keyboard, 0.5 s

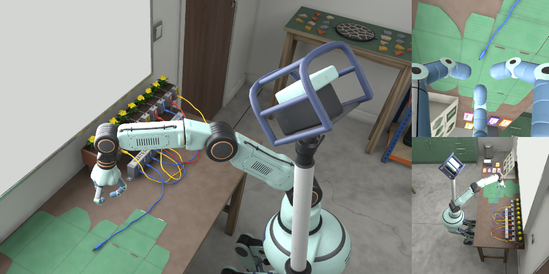R -261 1037 850, -10 99 -9, 72 1 -70, 27, tips 0 -21 132, 19 11 132, -18 10 133. Base. Camera 1228, 5 65 75, 100 -8 0

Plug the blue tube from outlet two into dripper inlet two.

> d1 f20 s13
